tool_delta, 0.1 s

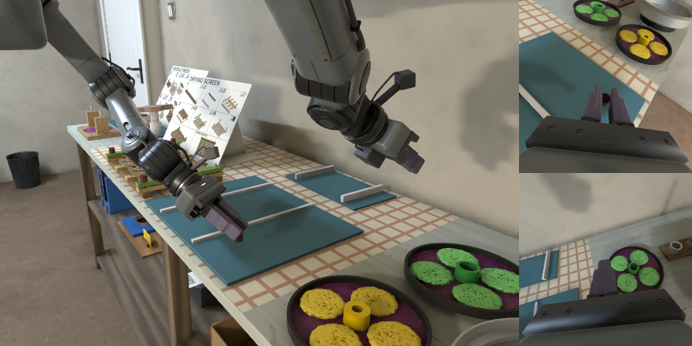R 264 208 638, 74 57 36, 43 0 -90, 0. L -45 360 690, 75 57 -33, -40 0 -92, 17. Base. Camera 418, 0 33 94, 100 0 0

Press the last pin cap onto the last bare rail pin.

R500500500 L484460469506501496483 B500500500
